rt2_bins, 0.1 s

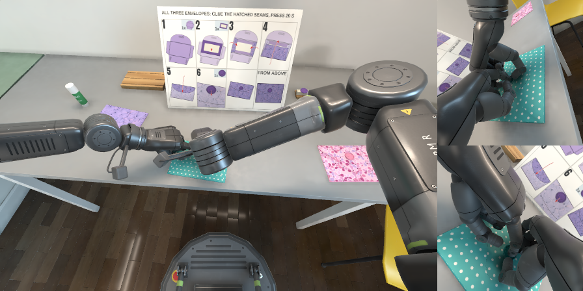R 425 53 -1, 2 0 -100, 97 22 2, 12, tips 17 27 106, 18 64 108, 6 44 70, -10 40 63, -21 39 57. L 415 117 1, 6 -21 -98, -30 93 -22, 0, tips 32 -78 95, 29 -110 121, 6 -40 64, -10 -37 59, -22 -37 55. Base. Head 0 49. Camera 148 2 493, 53 0 -85, 0 -100 0

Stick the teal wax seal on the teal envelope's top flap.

0 128 128 128 128 128 128 216 128 127 128 128 129 128 128 128 128 128 128 128 128 128 128 128 128 128 128 128 128 255 128 128 128 128 128 128 128 128 128 128 128 128 128 128 128 128 128 128 128 128
